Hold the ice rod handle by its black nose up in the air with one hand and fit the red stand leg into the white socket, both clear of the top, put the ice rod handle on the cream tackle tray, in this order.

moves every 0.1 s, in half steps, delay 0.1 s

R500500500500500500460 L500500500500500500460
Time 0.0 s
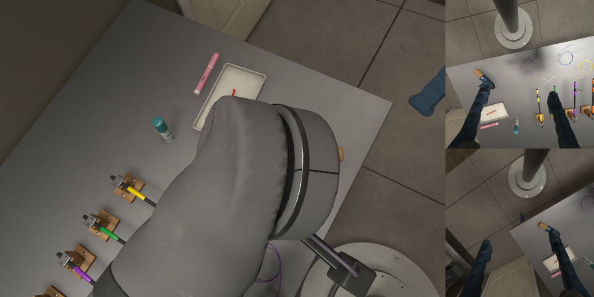C569 R561619311500600500420500440124e633576347 L494621263500600500420500440124e449563193

R485508504494508505500 L497504508502498497460
R459522513484520513500 L495512518507494490460
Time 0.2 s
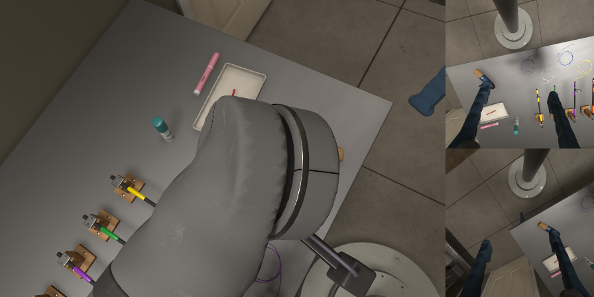C569 R561619311500600500420500440123e633576347 L494621263500600500420500440124e449563193

R434534522472536522500 L491520530512490482500
R415544529465546527500 L489526536516486477460
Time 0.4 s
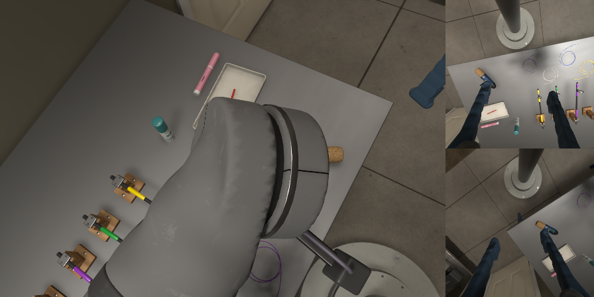C569 R558621312496600495417494445084e633578348 L494622265503600502421503438113e448564193

R404544531459554525500 L487528540518484471460
R400546533455560523500 L487528540519484469460
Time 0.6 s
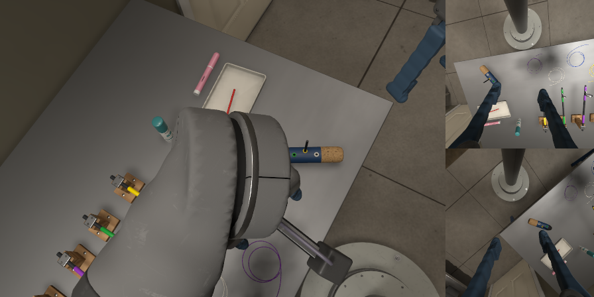C569 R551624314488598486411483458084e634584349 L493624268509599507424511436077e447569192

R396546535451564518500 L487528540519482465460
R396546535452566513500 L489526541519482465478
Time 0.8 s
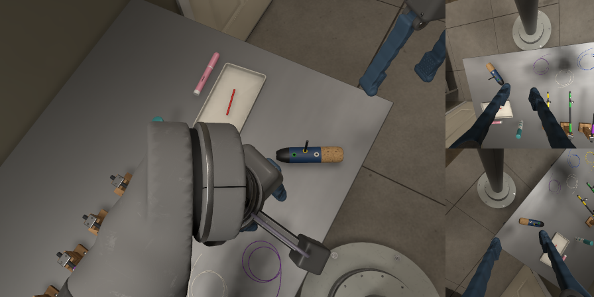C569 R542628317479595476407474476084e634590349 L492626271518598512429521433035e445574189

R396544535452566506500 L490524539519482462500
R395544537452566499500 L490524539519482462500
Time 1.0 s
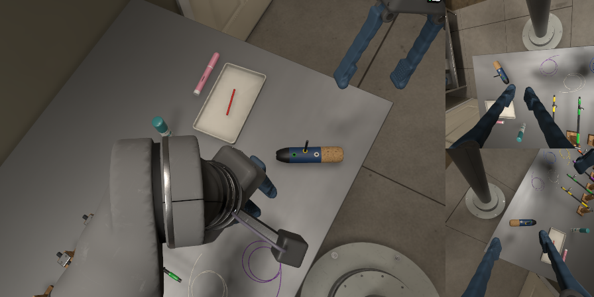C569 R534632320471590468405469497084e632596350 L491629274527595518435532431020e443580187

R395544537454568493500 L490524539518480459500
R395544537457568485500 L490524539518480456500
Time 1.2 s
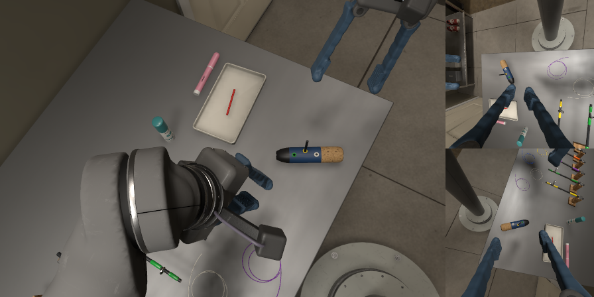C569 R526635323466586462406471519084e629602350 L490630277536590525443542430020e442586184

R396544538462568478500 L488524538518480456500
R399544537465568473500 L488524538516482455500
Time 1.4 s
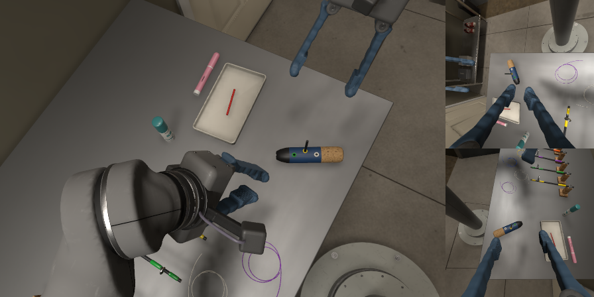C569 R517639326462583458411479539084e624606350 L489632281545584531452552429020e441592181

R403546538471568468500 L488524538516482455500
R406546537477568462500 L488522538515484454500
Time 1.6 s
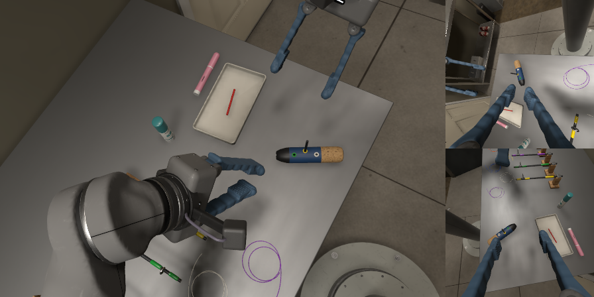C569 R509642329461581457418491557084e617608350 L488634284553576537463560429020e441598179

R410546535484568460500 L488522538515484454500
R414544533489568456500 L488520538513486453500
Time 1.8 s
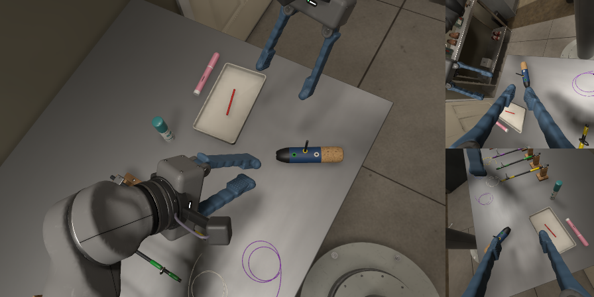C569 R502646332462583458430504571084e609609349 L488636287560567542474567430020e441604177

R421544533497570454500 L489522536512488455500
R425544531503568453500 L489522536511488456500
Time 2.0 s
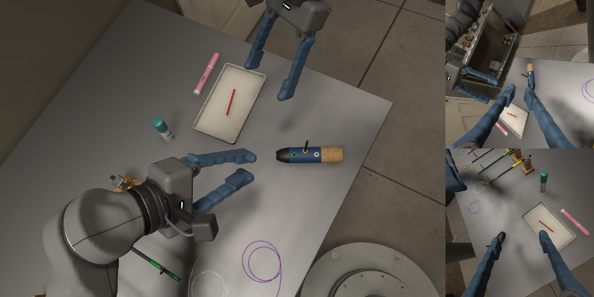C569 R495650334466586462446515583084e601609348 L487638290567558547486572432020e442610177

R431544530510568454500 L488522535511490456500
R436544529515566454500 L487522537510490458500
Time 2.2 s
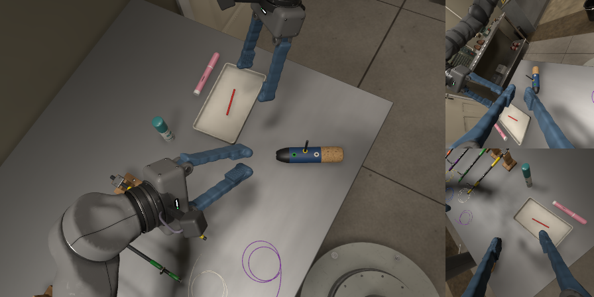C569 R489654337471590468465520591084e592607345 L486640293572548550497575434020e443616177

R442546528519566455500 L487522537508492457500
R449544525525562457500 L487522537508492460500
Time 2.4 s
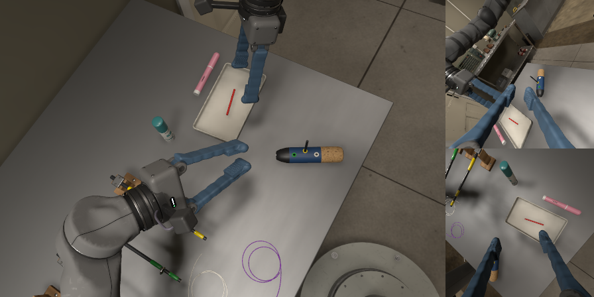C569 R484657339478595476485521597084e582604342 L485641296576537553507576436020e445621178

R458542522527558460500 L488520535506494463500
R465540519528552466500 L487520533507494466500
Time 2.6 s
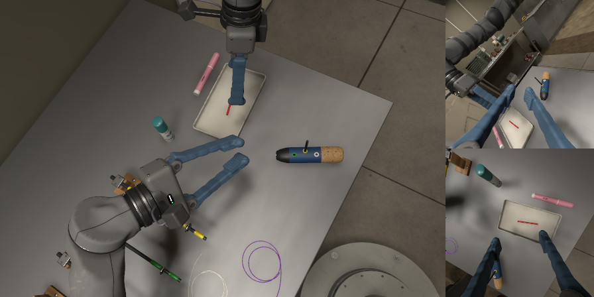C569 R480661341487598485504516599084e573602337 L484643299579527555518576437020e446626180

R474540516525540474500 L488520535506496467500
R479546512519526484500 L486524539506496467500
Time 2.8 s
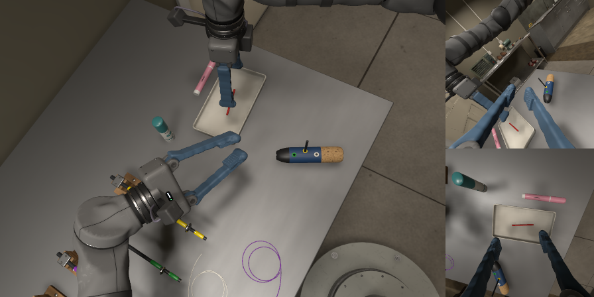C569 R477665343495600494519507598084e564600331 L483645302580519557526575439020e448631183

R485538507 L487522533504498473500
R492526504 L492514522503498482500
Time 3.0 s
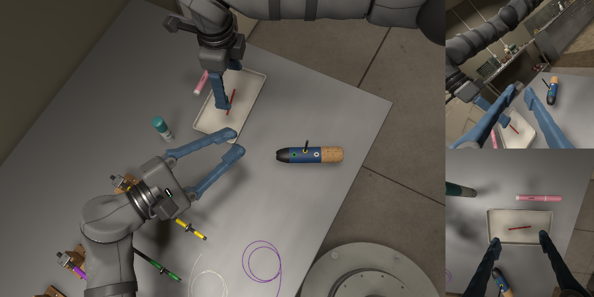C569 R475668344499600499527502596084e558600326 L481647305581511557533573440020e450635186

hold
hold
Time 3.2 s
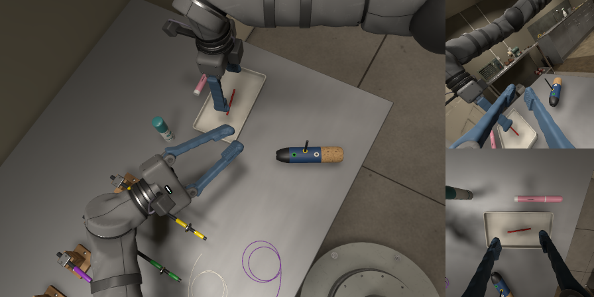C569 R475671344500600500527500596084e556601324 L481648306582506558537572441020e452637189

hold
R500504500
R500526500
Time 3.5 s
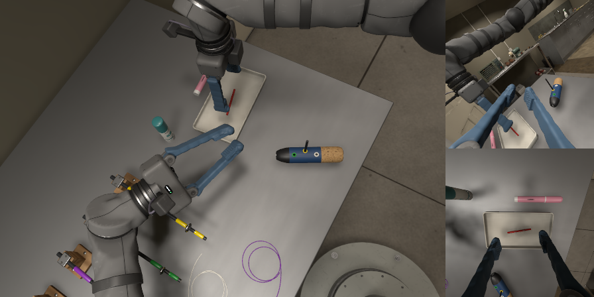C569 R475671344500600500527500596084e556602324 L481648307581506558537572441020e452638189

R499550497
R499562497
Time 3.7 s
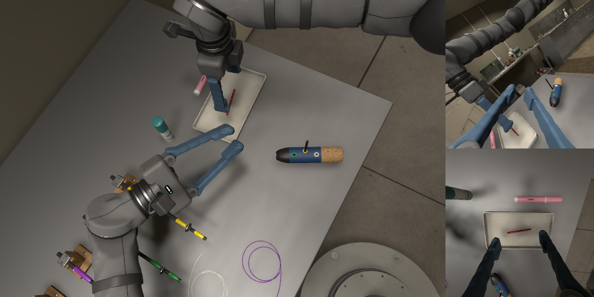C569 R475672344500600500527500596084e556602324 L481648306581506558537572441020e452638189

R499560497
R501550498
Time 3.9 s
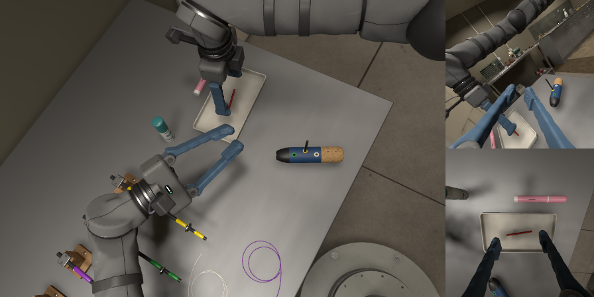C569 R475677344500600500527500596084e555605324 L481648306581506558537572441020e452638189

R501540498
R501526498
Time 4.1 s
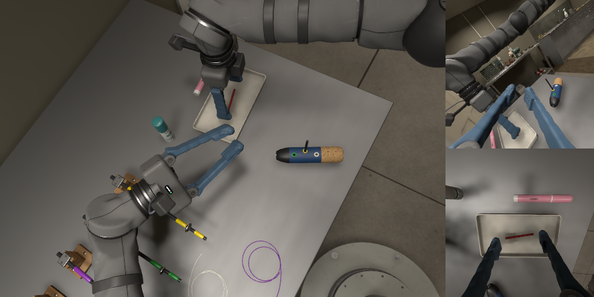C569 R475681344500600500527500596084e555607323 L481648306581506558537572441020e452638189

hold
hold
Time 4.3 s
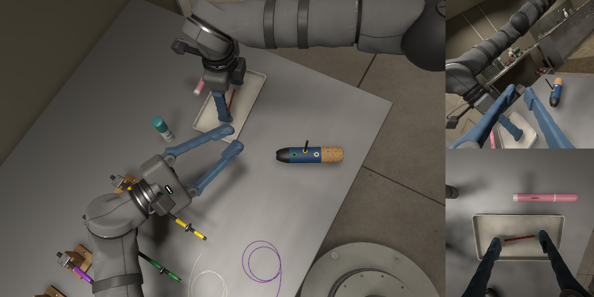C569 R475684344500600500527500596084e555609323 L481648306581506558537572441020e452638189

hold
hold
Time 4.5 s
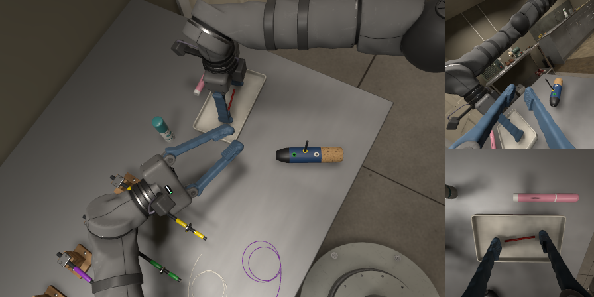C569 R475684344500600500527500596084e555609323 L481648306581506558537572441020e452638189

R500504500
R500508500
R500512500
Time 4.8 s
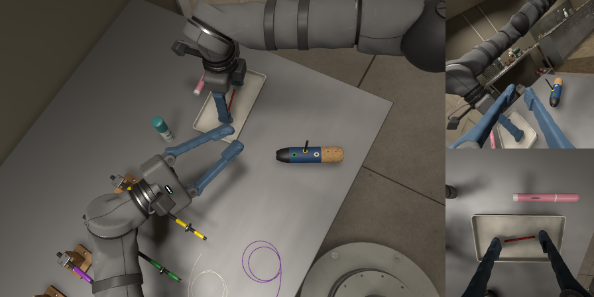C569 R475685344500600500527500596084e555609323 L481648306581506558537572441020e452638189

R498514499
R500500500
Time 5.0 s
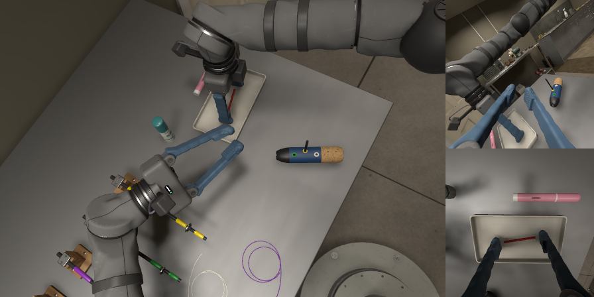C569 R475685344500600500527500596084e555610322 L481648306581506558537572441020e452638189

hold
hold
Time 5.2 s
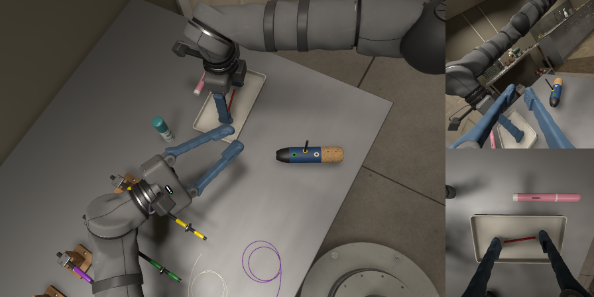C569 R475685344500600500527500596084e555610322 L481648306581506558537572441020e452638189

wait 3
R500500500500500500460
R500500500500500500490
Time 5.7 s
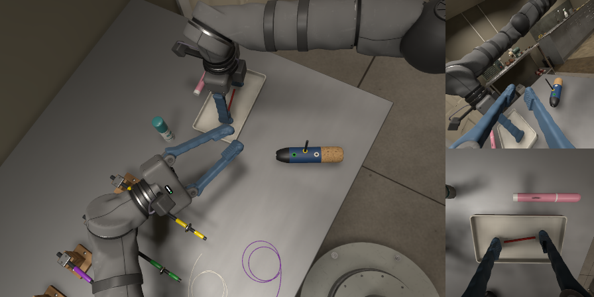C569 R475685344500600500527500596084e555610322 L481648306581506558537572441020e452638189

R500500500500500500490
R500502500500500500460
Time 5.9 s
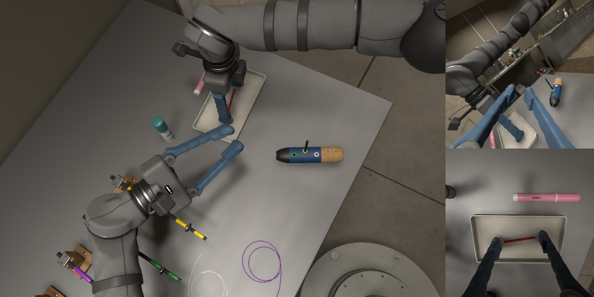C569 R475685344500600500527500596076e555610322 L481648306581506558537572441020e452638189

R498502499500500500490
R498502499500500500460
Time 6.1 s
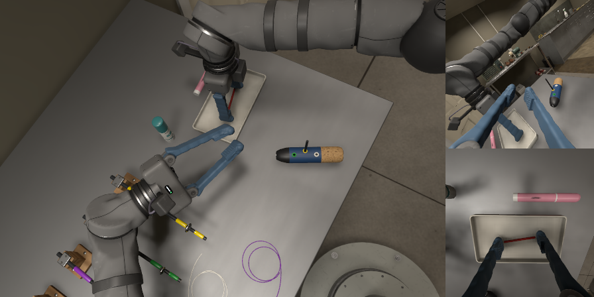C569 R475685344500600500527500596074e555610322 L481648306581506558537572441020e452638189

R500502500500500500490
R499502502500500500490
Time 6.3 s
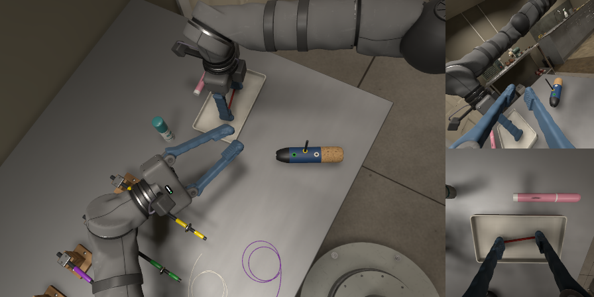C569 R475685343500600500527500596068e555610322 L481648306581506558537572441020e452638189

R500502500500500500490
R500502500500500500490
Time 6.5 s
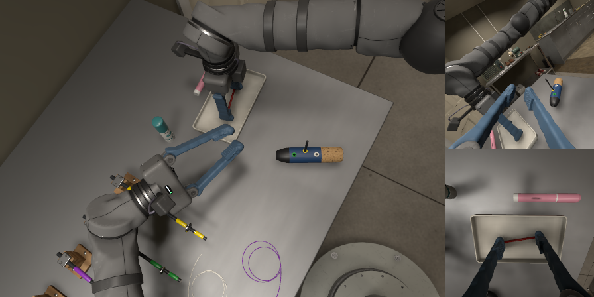C569 R475685343500600500527500596067e555610322 L481648306581506558537572441020e452638189

hold
hold
